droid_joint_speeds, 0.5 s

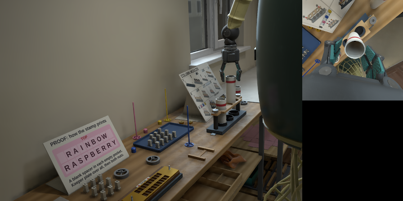R joints 166 44 -47 120 133 22 -122, 377 -687 240, 0 0 -100, -95 -30 0, 65. Torso joints 801. Camera 140 784 558, 42 -87 -27, -91 -41 -8

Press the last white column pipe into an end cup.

[0.01, 0.03, -0.01, -0.03, 0.00, 0.02, -0.02, 0.42, 0.000]
